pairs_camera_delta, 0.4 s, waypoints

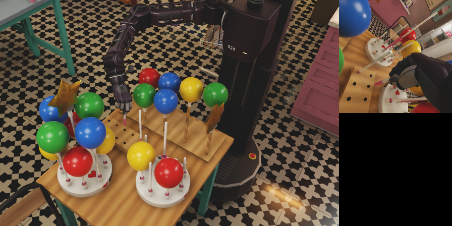R -180 -12 1342, -14 77 62, 53 59 -61, 1, tips 13 32 104, 20 46 105, 5 46 105, -8 35 51, -18 34 46. Base. Camera 1204, 4 -67 -74

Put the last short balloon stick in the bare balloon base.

position x=+73 y=+53 z=-44 rotation rx=+1.6 ry=-7.4 rz=-10.2 grip=-1 thumb thumb_x=+0 thumb_y=+3 thumb_z=-1 index index_x=+0 index_y=-2 index_z=-1 middle middle_x=+0 middle_y=-1 middle_z=-1 ring ring_x=+0 ring_y=+0 ring_z=+0 little little_x=+0 little_y=+0 little_z=+0 | base forward=+0 left=+0 turn_left=+0.0
